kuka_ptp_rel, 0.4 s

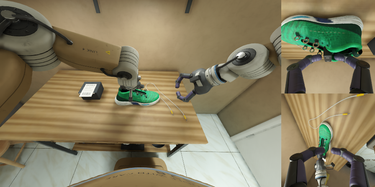R joints 135 46 -121 131 -43 1 -8, 401 -165 210, 39 43 -82, -90 0 -43, 14, tips 0 -16 130, 0 15 131. L joints 112 -7 -117 87 -66 -14 97, 510 46 116, 57 2 -82, -3 100 0, 30, tips 0 23 130, 0 -23 131. Torso joints 453. Base. Head 0 48. Camera 104 -2 521, 67 0 -75, 0 -100 0

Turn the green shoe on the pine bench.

R: GRIP(14.3)
L: GRIP(15.8)
L: SET_thumb({thumb_x 0.0, thumb_y -1.2, thumb_z 0.1})
L: SET_index({index_x 0.0, index_y 4.3, index_z 0.0})
